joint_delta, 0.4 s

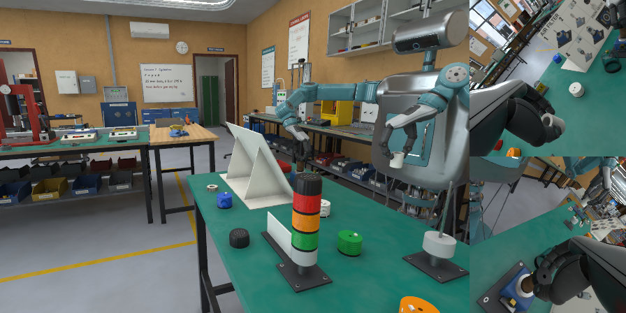R joints 103 46 -110 88 130 -58 -72, 493 -188 126, 0 -1 -100, -12 99 -1, 29, tips 15 25 124, 24 69 125, 6 69 125. L joints 54 52 -30 132 59 -95 36, 448 220 225, 0 0 -100, -94 34 0, 21, tips 15 -29 124, 21 -64 125, 4 -67 125. Torso joints 289. Base. Camera 1084 731 398, -29 -92 -25, -95 31 -2

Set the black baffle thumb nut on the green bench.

R462302535242498121004485t499515496i498493499m500493498 L501500501500501499500486t500490497i500504499m500505498 B500500500
